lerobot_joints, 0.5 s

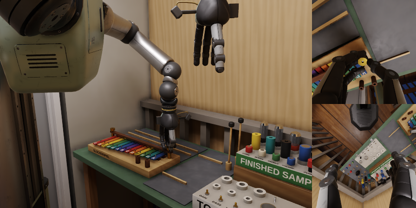R joints 132 18 -105 117 -71 35 100, 410 -33 466, 0 0 -100, 0 100 0, 126, tips 0 -75 145, 23 74 147, 0 74 147, -23 74 147. L joints 68 75 -107 116 -56 -21 -133, 341 387 86, 0 0 -100, 21 -98 0, 18, tips 0 15 145, 23 -4 143, 0 -20 148, -23 -3 143. Torso joints 912. Base. Camera 251 -706 531, 3 97 -24, 100 -4 -3
{"right_j1.pos": 131.8, "right_j2.pos": 18.3, "right_j3.pos": -104.5, "right_j4.pos": 117.0, "right_j5.pos": -70.5, "right_j6.pos": 34.9, "right_j7.pos": 99.7, "right_grip.pos": 100, "right_thumb_x.pos": 0.0, "right_thumb_y.pos": -75.3, "right_thumb_z.pos": 145.1, "right_index_x.pos": 23.0, "right_index_y.pos": 73.6, "right_index_z.pos": 146.7, "right_middle_x.pos": 0.0, "right_middle_y.pos": 73.6, "right_middle_z.pos": 146.7, "right_ring_x.pos": -23.0, "right_ring_y.pos": 73.6, "right_ring_z.pos": 146.7, "left_j1.pos": 67.9, "left_j2.pos": 75.0, "left_j3.pos": -107.0, "left_j4.pos": 115.7, "left_j5.pos": -56.4, "left_j6.pos": -21.1, "left_j7.pos": -132.5, "left_grip.pos": 14, "left_thumb_x.pos": 0.0, "left_thumb_y.pos": 15.2, "left_thumb_z.pos": 145.0, "left_index_x.pos": 23.0, "left_index_y.pos": -4.2, "left_index_z.pos": 142.6, "left_middle_x.pos": 0.0, "left_middle_y.pos": -20.1, "left_middle_z.pos": 148.0, "left_ring_x.pos": -23.0, "left_ring_y.pos": -3.1, "left_ring_z.pos": 142.5, "t1.pos": 912.2, "forward.pos": 0.0, "left.pos": 0.0, "turn_left.pos": 0.0}

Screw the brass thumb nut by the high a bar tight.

{"right_j1.pos": 131.8, "right_j2.pos": 18.3, "right_j3.pos": -104.5, "right_j4.pos": 117.0, "right_j5.pos": -70.5, "right_j6.pos": 34.9, "right_j7.pos": 99.7, "right_grip.pos": 100, "right_thumb_x.pos": 0.0, "right_thumb_y.pos": -75.3, "right_thumb_z.pos": 145.1, "right_index_x.pos": 23.0, "right_index_y.pos": 73.6, "right_index_z.pos": 146.8, "right_middle_x.pos": 0.0, "right_middle_y.pos": 73.6, "right_middle_z.pos": 146.8, "right_ring_x.pos": -23.0, "right_ring_y.pos": 73.6, "right_ring_z.pos": 146.8, "left_j1.pos": 68.0, "left_j2.pos": 75.2, "left_j3.pos": -107.3, "left_j4.pos": 115.9, "left_j5.pos": -56.1, "left_j6.pos": -21.5, "left_j7.pos": -147.5, "left_grip.pos": 2, "left_thumb_x.pos": 0.0, "left_thumb_y.pos": -0.9, "left_thumb_z.pos": 138.3, "left_index_x.pos": 23.0, "left_index_y.pos": -4.8, "left_index_z.pos": 142.6, "left_middle_x.pos": 0.0, "left_middle_y.pos": 4.1, "left_middle_z.pos": 138.0, "left_ring_x.pos": -23.0, "left_ring_y.pos": -3.8, "left_ring_z.pos": 142.6, "t1.pos": 912.3, "forward.pos": 0.0, "left.pos": 0.0, "turn_left.pos": 0.0}
